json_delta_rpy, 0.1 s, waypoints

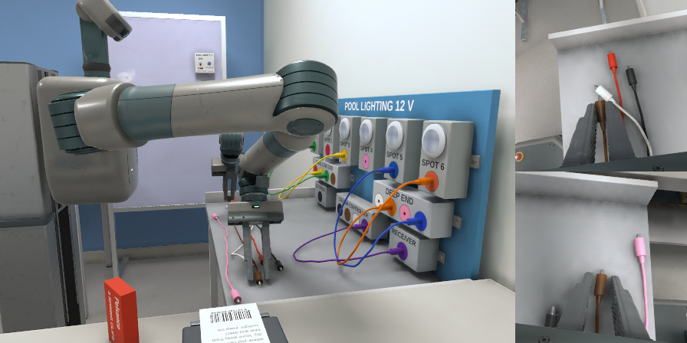R 415 -266 18, -5 -50 -86, -100 9 0, 26. L 420 271 66, 2 50 -86, 100 -4 0, 14. Base. Camera 259 -982 388, 21 96 -18, 98 -21 0

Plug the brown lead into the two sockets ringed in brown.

{"right": {"position": {"x": 0.3, "y": 1.9, "z": 0.1}, "rotation": {"roll": -0.1, "pitch": -0.3, "yaw": 0.8}}, "left": {"position": {"x": -0.4, "y": 0.6, "z": -0.1}, "rotation": {"roll": 0.1, "pitch": 0.1, "yaw": -0.1}, "grip": 0.00}, "base": {"forward": 0.4, "left": -0.1, "turn_left": 0.0}}
